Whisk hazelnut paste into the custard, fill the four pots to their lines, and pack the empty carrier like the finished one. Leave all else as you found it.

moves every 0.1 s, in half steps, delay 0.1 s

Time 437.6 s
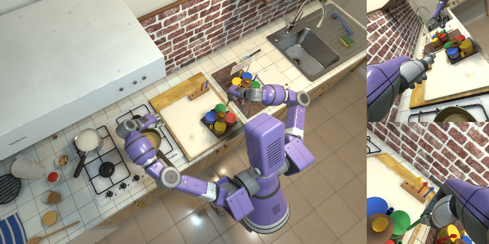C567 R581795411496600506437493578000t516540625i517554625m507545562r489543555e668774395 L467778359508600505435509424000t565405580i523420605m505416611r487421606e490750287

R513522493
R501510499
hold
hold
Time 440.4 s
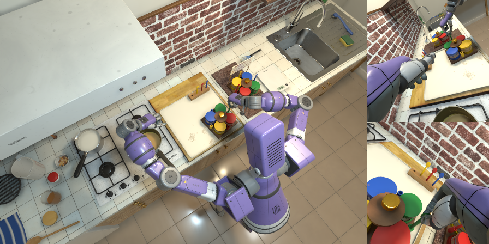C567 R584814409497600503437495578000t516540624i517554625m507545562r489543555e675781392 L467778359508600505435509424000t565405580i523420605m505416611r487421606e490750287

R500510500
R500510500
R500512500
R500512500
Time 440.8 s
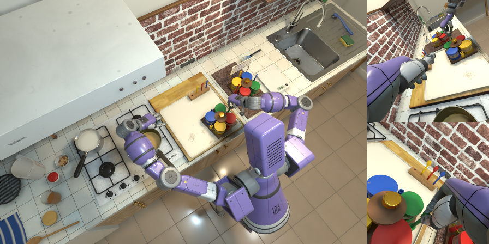C567 R584816409497600503437495578000t516540624i517554625m507545562r489543555e676782392 L467778359508600505435509424000t565405580i523420605m505416611r487421606e490750287

R500510500
R500500500
hold
R500500500
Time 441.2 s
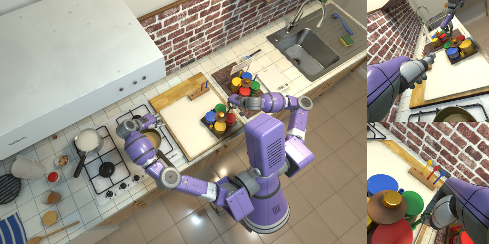C567 R584816409497600503437495578000t516540624i516554626m507545562r489543555e676783392 L467778359508600505435509424000t565405580i523420605m505416611r487421606e490750287

hold
hold
hold
Rt501507498i501493498
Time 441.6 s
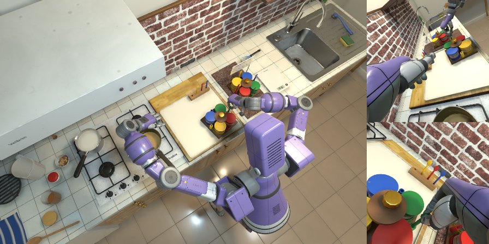C567 R584816409497600503437495578000t516540624i516554625m507545562r489543555e676783392 L467778359508600505435509424000t565405580i523420605m505416611r487421606e490750287

Rt500501500i500499500
Rt500499500i500501500
Rt500498500i500501500
Ri500502500
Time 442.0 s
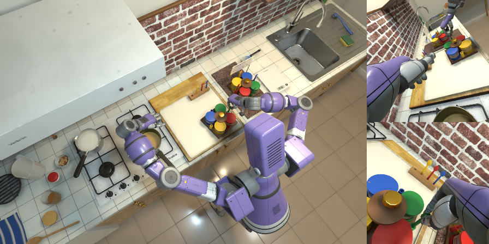C567 R584816409497600503437495578000t515538625i516556626m507545562r489543555e676783392 L467778359508600505435509424000t565405580i523420605m505416611r487421606e490750287

Rt501498500i500503500
Rt500493500i499507500m500499503r500499503
Rt500490500i499509500m500499504r501497506
Rm500499508r501498507
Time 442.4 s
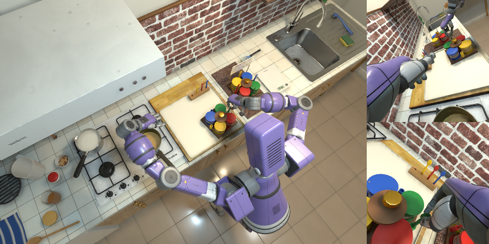C567 R584817409497600503437495578003t516534625i516560626m507544564r489543557e676783392 L467778359508600505435509424000t565405580i523420605m505416611r487421606e490750287

Rm500501505r501498506
Rm500500503r500500505
Rm500500502
Rm500500502r500500502
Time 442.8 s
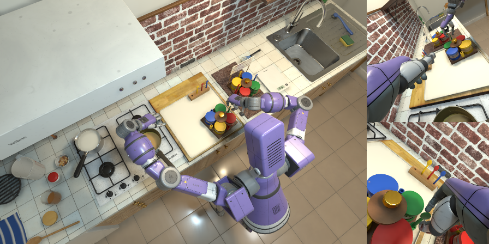C567 R584817409497600503437495578013t515527624i515566626m507544570r490540565e676783392 L467778359508600505435509424000t565405580i523420605m505416611r487421606e490750287

hold
Rm500500502
Rm499500502
hold
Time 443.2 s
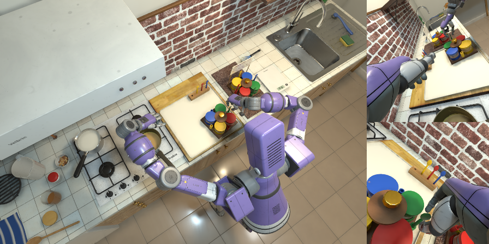C567 R584817409497600503437495578013t515527624i515566626m507544572r490540566e676783392 L467778359508600505435509424000t565405580i523420605m505416611r487421606e490750287

Rm500500502
hold
Rm500500501
hold
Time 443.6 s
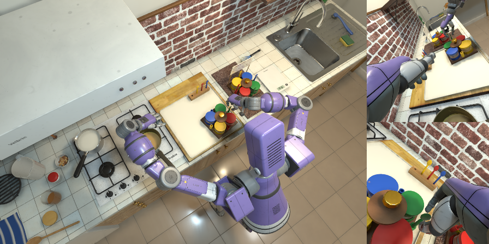C567 R584817409497600503437495578013t515527624i516566626m507544574r490540566e676783392 L467778359508600505435509424000t565405580i523420605m505416611r487421606e490750287

R500490500
R499468501
R489448509
R471438524
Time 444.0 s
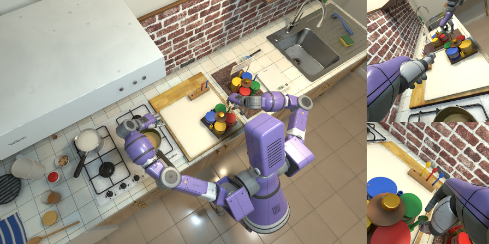C567 R583812409497600503437495577013t515527624i516566626m506544574r490540566e675782392 L467778359508600505435509424000t565405580i523420605m505416611r487421606e490750287

R450444540499500499500
R433470555
R422494563499500499500e418492521
R416508566e417496517
